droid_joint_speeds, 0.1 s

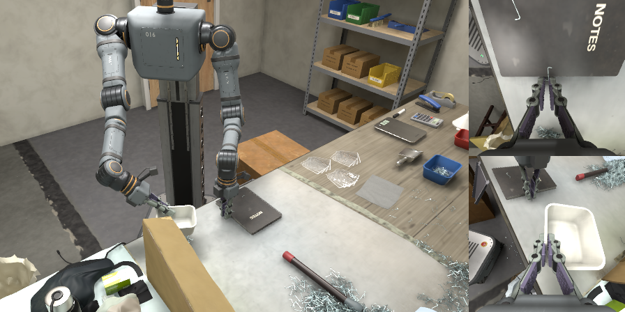R joints 46 -15 30 40 -76 71, 582 109 97, -8 75 -66, 95 25 18, 2. L joints 12 11 84 11 -96 -45, 488 287 23, 0 -1 -100, 70 72 0, 7. Torso joints 753. Camera 1468 377 930, -83 -6 -56, -9 100 3

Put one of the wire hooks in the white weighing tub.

[0.00, 0.00, 0.00, 0.00, 0.00, 0.00, 1.00, 0.03, 0.00, 0.09, 0.00, -0.12, 0.02, 1.00, 0.001]
